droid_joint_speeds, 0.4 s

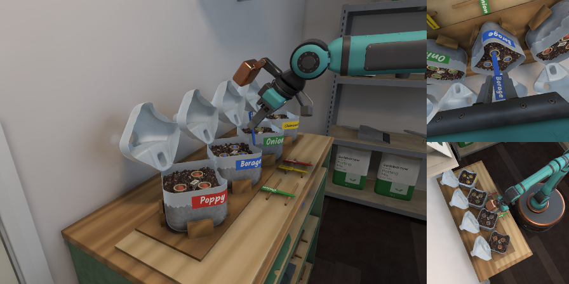R joints -27 -13 107 -6 49 10, 599 250 220, 57 20 -80, -32 95 0, 22. Camera 124 787 436, 73 -59 -36, -64 -77 -2

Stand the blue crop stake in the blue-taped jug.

[0.02, 0.11, 0.04, -0.05, -0.31, 0.04, 0.82]
